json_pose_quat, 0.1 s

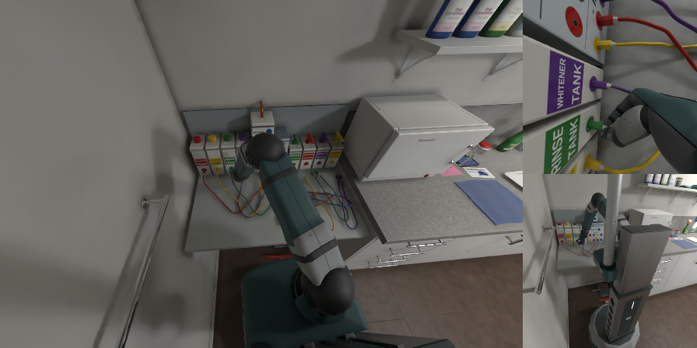R 697 215 904, 75 57 -34, -6 -45 -89, 0, tips 12 39 123, 16 57 126, 7 45 63. Base. Head -10 49. Camera 13 160 1661, 64 -11 -76, -17 -99 0
{"arm": {"position": [0.697, 0.215, 0.904], "rotation": [0.467, -0.783, 0.237, -0.336], "gripper": 0.000, "thumb": [0.012, 0.039, 0.123], "index": [0.016, 0.057, 0.126], "middle": [0.007, 0.045, 0.063]}, "base": [0.000, 0.000, 0.000], "head": [-0.169, 0.861]}

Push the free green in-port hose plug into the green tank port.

{"arm": {"position": [0.707, 0.217, 0.907], "rotation": [0.471, -0.779, 0.234, -0.342], "thumb": [0.016, 0.048, 0.121], "index": [0.018, 0.045, 0.122]}, "head": [-0.171, 0.861]}
